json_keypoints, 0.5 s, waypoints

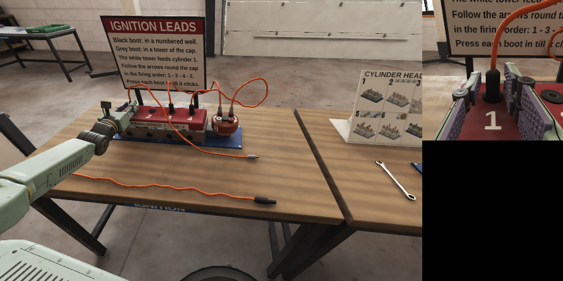R 850 426 135, 100 0 -1, 0 -100 0, 31. Base. Camera 240 9 498, 76 8 -65, 11 -99 0
{"arm": {"points": [729.8, 425.2, 136.9, 849.7, 451.2, 135.1, 849.9, 399.9, 135.3]}, "base": [0.0, 0.0, 0.000]}

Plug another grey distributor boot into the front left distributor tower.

{"arm": {"points": [651.5, 395.6, 122.9, 768.5, 430.5, 135.3, 771.6, 379.8, 142.9]}, "base": [0.1, -0.1, 0.000]}
